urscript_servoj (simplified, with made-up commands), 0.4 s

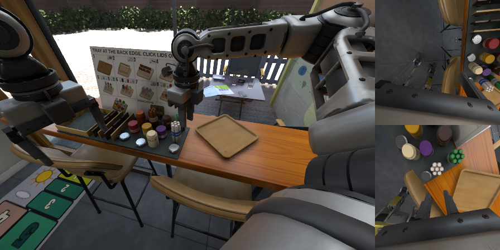R joints 122 56 -115 114 -74 85 30, 398 -241 142, 0 0 -100, 39 -92 0, 30. L joints 96 19 -77 92 96 -105 97, 430 38 183, 0 0 -100, 39 -92 0, 110. Torso joints 480. Base. Head -34 40. Camera 111 -48 412, 63 -43 -64, -56 -83 0
right: servoj([2.1264, 0.9753, -2.0137, 1.9843, -1.2873, 1.4795, 0.5271])
right: rq_move(185)
left: servoj([1.6692, 0.3337, -1.3406, 1.6051, 1.6799, -1.8266, 1.6971])
left: rq_move(0)
set_torso([0.480])
set_base([0.000, 0.000, 0.0000])
set_head([-0.5988, 0.6999])

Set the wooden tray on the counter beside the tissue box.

right: servoj([2.1274, 0.9739, -2.0136, 1.9855, -1.2870, 1.4808, 0.5291])
left: servoj([1.6692, 0.3365, -1.3398, 1.6094, 1.6796, -1.8255, 1.6987])
set_base([0.007, 0.000, -0.2274])
set_head([-0.6003, 0.6998])
